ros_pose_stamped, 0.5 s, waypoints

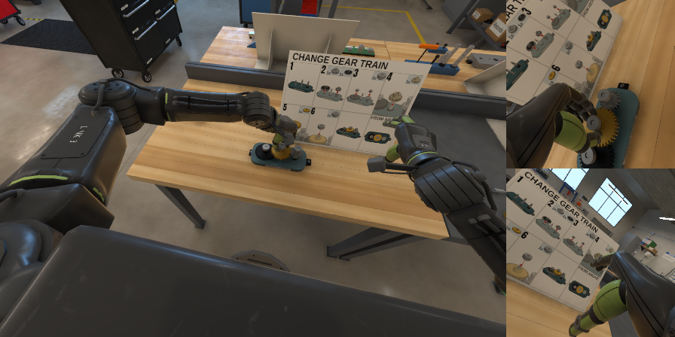R 475 -267 178, 51 -3 -86, 86 -6 51, 96, tips 15 -12 123, 23 106 124, 6 106 125, -10 40 66, -21 39 60. L 503 -2 74, 0 0 -100, -75 66 0, 23, tips 15 -24 124, 21 -64 126, 4 -62 125, -12 -62 122, -28 -63 109. Base. Head 12 58. Camera 90 13 570, 52 11 -85, 21 -98 0
right_pose: {position: {x: 0.4745, y: -0.2672, z: 0.1779}, orientation: {x: 0.707, y: 0.657, z: 0.181, w: 0.191}}
right_gripper: {position: 0.0960}
right_thumb: {thumb_x: 0.0151, thumb_y: -0.0123, thumb_z: 0.1230}
right_index: {index_x: 0.0232, index_y: 0.1056, index_z: 0.1243}
right_middle: {middle_x: 0.0059, middle_y: 0.1062, middle_z: 0.1253}
right_ring: {ring_x: -0.0100, ring_y: 0.0400, ring_z: 0.0660}
right_little: {little_x: -0.0211, little_y: 0.0392, little_z: 0.0596}
left_pose: {position: {x: 0.5031, y: -0.0017, z: 0.0737}, orientation: {x: -0.409, y: 0.912, z: 0.000, w: 0.000}}
left_gripper: {position: 0.0232}
left_thumb: {thumb_x: 0.0153, thumb_y: -0.0244, thumb_z: 0.1243}
left_index: {index_x: 0.0210, index_y: -0.0637, index_z: 0.1257}
left_middle: {middle_x: 0.0042, middle_y: -0.0616, middle_z: 0.1252}
left_ring: {ring_x: -0.0124, ring_y: -0.0617, ring_z: 0.1218}
left_little: {little_x: -0.0279, little_y: -0.0633, little_z: 0.1093}
base: {forward: 0.0000, left: 0.0000, turn_left: 0.000}
head: {pan: 0.209, tilt: 1.014}

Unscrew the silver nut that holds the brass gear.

right_pose: {position: {x: 0.4753, y: -0.2665, z: 0.1779}, orientation: {x: 0.704, y: 0.659, z: 0.181, w: 0.195}}
right_thumb: {thumb_x: 0.0149, thumb_y: -0.0119, thumb_z: 0.1231}
right_index: {index_x: 0.0231, index_y: 0.1057, index_z: 0.1242}
right_middle: {middle_x: 0.0060, middle_y: 0.1063, middle_z: 0.1253}
right_ring: {ring_x: -0.0100, ring_y: 0.0400, ring_z: 0.0659}
right_little: {little_x: -0.0215, little_y: 0.0394, little_z: 0.0593}
left_pose: {position: {x: 0.5037, y: -0.0027, z: 0.0736}, orientation: {x: -0.425, y: 0.905, z: -0.003, w: -0.001}}
left_gripper: {position: 0.0027}
left_thumb: {thumb_x: 0.0172, thumb_y: -0.0450, thumb_z: 0.1184}
left_index: {index_x: 0.0210, index_y: -0.0526, index_z: 0.1216}
left_middle: {middle_x: 0.0041, middle_y: -0.0542, middle_z: 0.1228}
left_ring: {ring_x: -0.0124, ring_y: -0.0554, ring_z: 0.1219}
left_little: {little_x: -0.0280, little_y: -0.0566, little_z: 0.1093}
base: {forward: -0.0010, left: -0.0006, turn_left: -0.001}
